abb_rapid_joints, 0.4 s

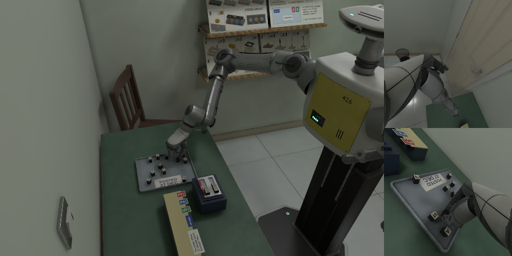R joints 33 75 -69 113 24 -37 66, 575 -370 28, 0 0 -100, 98 20 0, 3, tips 16 36 134, 17 64 135, 7 47 76, -11 43 68. L joints 16 126 15 113 -83 76 -45, 501 378 583, 68 -32 -66, -19 -94 27, 104, tips 9 10 133, 25 -112 135, 6 -113 135, -11 -113 131. Torso joints 763. Base. Camera 888 542 939, -31 -73 -61, -92 39 0
T_ROB_R: MoveAbsJ [33.0,75.3,-69.3,112.7,24.3,-36.8,65.5], vmax, fine, tool0;
T_ROB_R: g_MoveTo 3.2;
T_ROB_R: Set_thumb [16.2,36.2,133.7];
T_ROB_R: Set_index [17.0,64.2,135.4];
T_ROB_R: Set_middle [7.1,47.0,76.1];
T_ROB_R: Set_ring [-10.6,43.4,68.1];
T_ROB_L: MoveAbsJ [16.4,126.1,15.4,113.0,-82.8,76.4,-45.5], vmax, fine, tool0;
T_ROB_L: g_MoveTo 103.7;
T_ROB_L: Set_thumb [8.8,9.9,133.1];
T_ROB_L: Set_index [24.9,-112.5,134.8];
T_ROB_L: Set_middle [6.5,-112.5,135.3];
T_ROB_L: Set_ring [-11.4,-113.3,131.3];
Set_torso [763.4];
Set_base [0.0,0.0,0.0];

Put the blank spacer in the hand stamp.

T_ROB_R: MoveAbsJ [33.3,75.6,-69.3,113.1,24.6,-37.0,65.5], vmax, fine, tool0;
T_ROB_R: g_MoveTo 0.0;
T_ROB_R: Set_thumb [16.9,49.1,129.5];
T_ROB_R: Set_index [19.0,50.5,130.8];
T_ROB_R: Set_middle [7.2,47.2,71.3];
T_ROB_R: Set_ring [-10.6,44.4,63.0];
Set_base [0.0,0.1,0.0];
